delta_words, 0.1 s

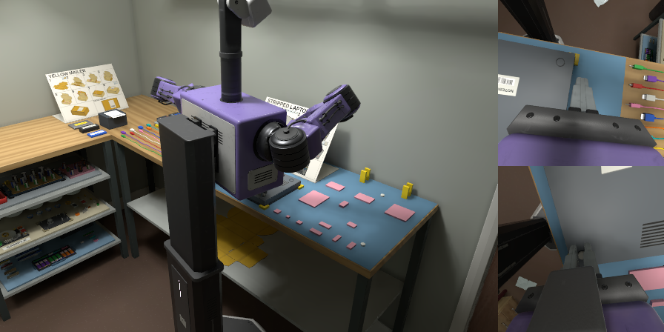R 57 791 1352, -9 99 9, 70 0 72, 14. L -135 760 1609, -40 83 -40, -72 -1 70, 0. Base. Camera 840, 0 45 89, 100 -1 0

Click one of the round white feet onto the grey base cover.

R right 2 down 2 near 1 tipaway 0 close 6 L right 1 away 1 tipaway 0 B500500500
